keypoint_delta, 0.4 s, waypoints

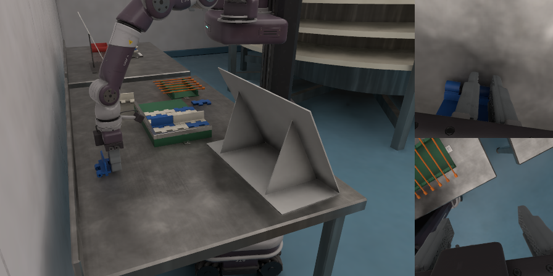R -83 144 1836, 0 100 0, -8 0 100, 94. L -272 497 827, 0 100 1, 40 1 -91, 18. Base. Camera 520, 0 44 90, 100 0 0

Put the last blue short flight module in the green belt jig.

R500500501500500499500500499 L501428514495501518507501484 B500500500
